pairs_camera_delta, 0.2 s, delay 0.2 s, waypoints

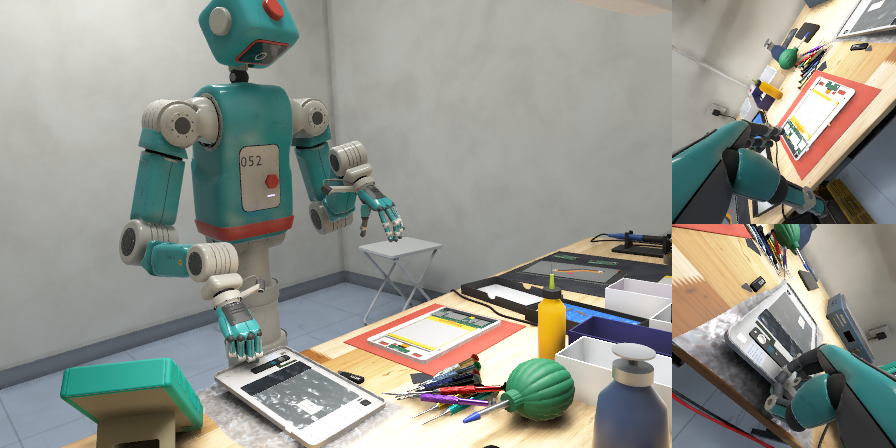R -123 204 754, 7 98 18, 58 10 -81, 0, tips 11 23 72, 13 31 72, 4 29 45, -6 26 40, -14 26 36. L 77 21 968, 7 98 17, -65 -9 75, 63, tips 10 8 81, 14 -69 82, 3 -70 83, -8 -70 80, -19 -69 68. Camera 343, -7 -98 -17

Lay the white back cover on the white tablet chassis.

R: position x=-22 y=-32 z=+15 rotation rx=-0.4 ry=-0.1 rz=+0.5 grip=+1 thumb thumb_x=+1 thumb_y=+6 thumb_z=-2 index index_x=+1 index_y=-4 index_z=-3 middle middle_x=+0 middle_y=+0 middle_z=-2 ring ring_x=+0 ring_y=+0 ring_z=-2 little little_x=+0 little_y=+0 little_z=+0 | L: position x=+0 y=+0 z=+0 rotation rx=-0.1 ry=+0.0 rz=+0.0
